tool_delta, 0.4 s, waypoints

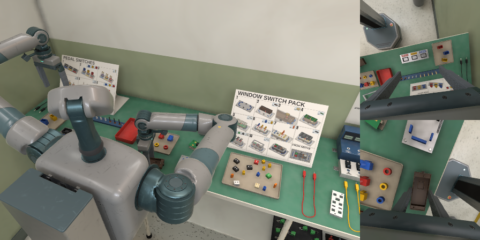R -172 971 853, 0 100 0, -19 0 -98, 54. L -625 692 1097, 0 100 0, -91 0 42, 128. Base. Camera 992, -2 64 77, 100 3 0

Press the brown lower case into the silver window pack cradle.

R500499493500500500491 L500500500500500500500
